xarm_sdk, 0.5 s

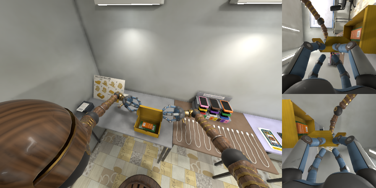R 660 64 1001, -43 90 2, 67 31 67, 40, tips 0 -30 179, 30 0 179, 0 29 179, -30 0 179. L 629 309 1002, -18 -98 2, -72 12 -68, 40, tips 0 29 179, 30 0 179, 0 -30 179, -29 0 179. Base. Head 25 42. Camera 115 38 1699, 67 31 -67, 42 -91 0
right.set_servo_cartesian([660.1, 64.1, 1000.8, 88.7, -47.6, -153.3])
right.set_gripper_position(172)
right.move_thumb(0.0, -29.7, 179.0)
right.move_index(29.6, -0.2, 179.1)
right.move_middle(0.1, 29.5, 178.7)
right.move_ring(-29.8, -0.4, 178.7)
left.set_servo_cartesian([629.1, 308.8, 1001.7, -88.6, -47.3, 168.4])
left.set_gripper_position(174)
left.move_thumb(0.0, 29.4, 179.1)
left.move_index(29.9, 0.1, 178.9)
left.move_middle(0.2, -30.1, 179.0)
left.move_ring(-29.5, -0.4, 178.8)
base.move(0.0, 0.0, 0.0)
head.move(25.0, 42.1)

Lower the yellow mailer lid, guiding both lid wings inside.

right.set_servo_cartesian([632.5, 73.0, 990.8, 95.9, -34.1, -152.6])
right.set_gripper_position(174)
right.move_thumb(0.0, -30.1, 179.2)
right.move_index(29.7, -0.2, 179.0)
right.move_middle(0.1, 29.6, 178.6)
right.move_ring(-29.9, -0.4, 178.6)
left.set_servo_cartesian([604.2, 291.5, 990.6, -95.4, -34.0, 167.5])
left.set_gripper_position(176)
left.move_index(30.0, 0.1, 179.0)
left.move_middle(0.3, -30.0, 179.0)
left.move_ring(-29.8, -0.4, 178.9)
base.move(-0.1, -0.1, 0.0)
